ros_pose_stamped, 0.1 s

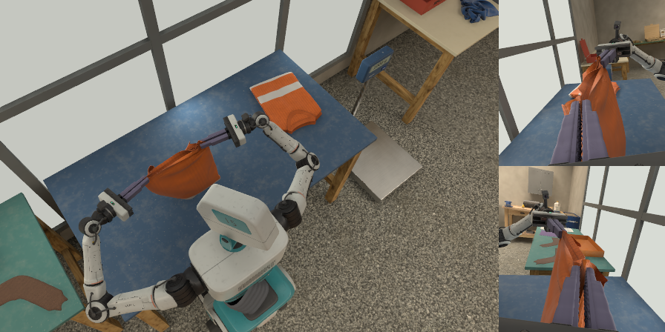R 476 -132 362, 22 97 -12, 97 -23 0, 7. L 469 138 356, 26 -96 -12, -96 -26 -1, 3. Base. Camera -295 249 1684, 38 -31 -87, -60 -80 3
right_pose: {position: {x: 0.4757, y: -0.1318, z: 0.3623}, orientation: {x: -0.586, y: -0.467, z: -0.519, w: 0.411}}
right_gripper: {position: 0.0071}
left_pose: {position: {x: 0.4690, y: 0.1378, z: 0.3562}, orientation: {x: 0.595, y: -0.456, z: 0.528, w: 0.400}}
left_gripper: {position: 0.0032}
base: {forward: 0.0000, left: 0.0000, turn_left: 0.000}

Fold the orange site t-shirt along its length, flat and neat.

right_pose: {position: {x: 0.4896, y: -0.1316, z: 0.3553}, orientation: {x: -0.585, y: -0.468, z: -0.524, w: 0.406}}
right_gripper: {position: 0.0070}
left_pose: {position: {x: 0.4834, y: 0.1381, z: 0.3492}, orientation: {x: 0.596, y: -0.453, z: 0.532, w: 0.395}}
left_gripper: {position: 0.0012}
base: {forward: -0.0003, left: 0.0000, turn_left: 0.000}
